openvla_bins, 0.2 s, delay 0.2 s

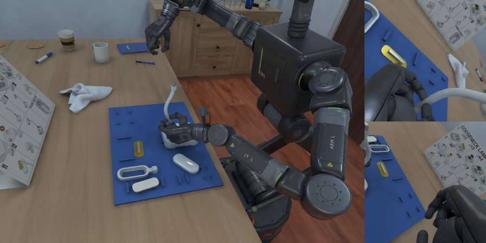R -90 -262 929, -8 79 61, -68 41 -61, 10, tips 18 29 106, 18 64 108, 6 44 74, -10 40 66, -22 39 59. L -52 -13 855, -41 -51 76, 84 -53 9, 0, tips 19 -36 105, 19 -55 108, 7 -45 62, -10 -43 56, -22 -42 51. Base. Camera 626, 8 -78 -62

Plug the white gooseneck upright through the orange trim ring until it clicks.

128 128 128 128 128 128 28 128 128 128 128 128 128 128 128 128 128 128 128 128 128 128 129 129 130 128 128 128 0 128 128 128 128 128 128 128 128 128 128 128 128 128 128 128 128 128 128
